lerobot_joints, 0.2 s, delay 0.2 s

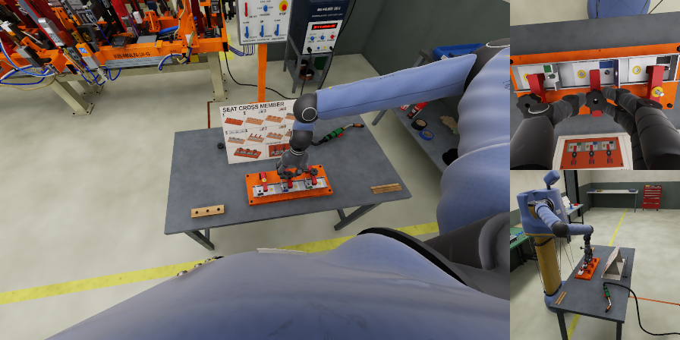R joints 85 48 -112 127 -72 -18 84, 532 -237 103, 0 0 -100, 12 99 0, 25, tips 0 -25 177, 15 20 177, -15 24 178. Torso joints 863. Base. Head -8 58. Camera 125 -18 843, 52 -7 -85, -14 -99 0
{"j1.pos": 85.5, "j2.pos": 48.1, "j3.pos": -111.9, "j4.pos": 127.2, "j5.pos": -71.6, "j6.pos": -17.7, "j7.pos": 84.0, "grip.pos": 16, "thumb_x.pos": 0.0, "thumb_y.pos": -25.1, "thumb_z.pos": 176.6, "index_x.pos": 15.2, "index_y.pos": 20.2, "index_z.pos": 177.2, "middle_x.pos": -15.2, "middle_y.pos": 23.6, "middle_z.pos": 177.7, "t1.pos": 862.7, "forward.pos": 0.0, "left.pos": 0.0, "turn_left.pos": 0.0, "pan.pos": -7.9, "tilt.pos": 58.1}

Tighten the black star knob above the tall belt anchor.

{"j1.pos": 84.0, "j2.pos": 48.5, "j3.pos": -109.6, "j4.pos": 127.2, "j5.pos": -72.7, "j6.pos": -17.7, "j7.pos": 129.0, "grip.pos": 6, "thumb_x.pos": 0.0, "thumb_y.pos": -4.1, "thumb_z.pos": 167.8, "index_x.pos": 15.2, "index_y.pos": 9.1, "index_z.pos": 173.2, "middle_x.pos": -15.2, "middle_y.pos": 9.0, "middle_z.pos": 172.3, "t1.pos": 861.5, "forward.pos": 0.1, "left.pos": 0.0, "turn_left.pos": 0.0, "pan.pos": -7.9, "tilt.pos": 58.0}
